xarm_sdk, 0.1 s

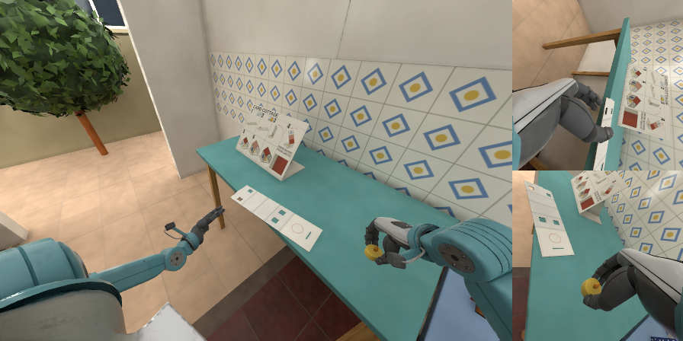R 489 -97 980, -1 -1 -100, 90 43 -1, 30, tips 15 21 125, 20 67 125, 4 65 125. L 441 397 878, 87 -37 32, -49 -54 68, 48, tips 15 -15 124, 23 -78 126, 6 -78 125. Base. Head 31 37. Camera 132 45 1409, 69 42 -60, 52 -85 0
right.set_servo_cartesian([489.4, -97.3, 980.1, -179.4, 0.1, 115.4])
right.set_gripper_position(267)
right.move_thumb(14.7, 20.7, 124.6)
right.move_index(20.4, 66.7, 125.4)
right.move_middle(3.7, 64.9, 124.8)
left.set_servo_cartesian([440.5, 396.6, 878.2, 64.7, -41.0, 83.9])
left.set_gripper_position(423)
left.move_thumb(15.0, -15.3, 124.1)
left.move_index(23.5, -78.2, 125.6)
left.move_middle(6.2, -77.9, 125.3)
base.move(0.0, 0.0, 0.0)
head.move(31.2, 36.7)

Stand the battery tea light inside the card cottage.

right.set_servo_cartesian([502.0, -46.4, 961.1, -179.9, 0.0, 116.9])
right.set_gripper_position(137)
right.move_thumb(14.7, 35.7, 121.6)
right.move_index(20.4, 57.7, 123.4)
right.move_middle(4.0, 60.6, 123.2)
left.set_servo_cartesian([448.1, 406.9, 880.9, 64.8, -31.3, 90.4])
left.set_gripper_position(425)
left.move_thumb(15.0, -14.7, 124.3)
left.move_index(23.5, -78.1, 125.7)
left.move_middle(6.2, -78.1, 125.3)
base.move(0.2, 0.1, 0.0)
